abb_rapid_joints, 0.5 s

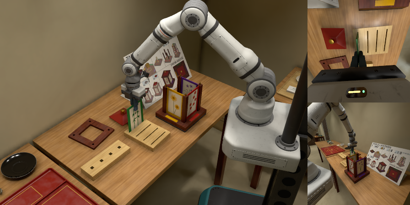R joints -3 42 100 3 41 -68, 603 36 140, -5 3 -100, -93 36 6, 2. Torso joints 590. Base. Camera 150 1284 1193, 22 -76 -61, -96 -28 0
MoveAbsJ [-3.1,42.2,99.5,2.6,41.1,-67.5], vmax, fine, tool0;
g_MoveTo 2.4;
Set_torso [589.8];
Set_base [0.0,0.0,0.0];

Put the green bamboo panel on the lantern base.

MoveAbsJ [-2.1,37.0,99.7,2.5,46.1,-64.8], vmax, fine, tool0;
g_MoveTo 0.3;
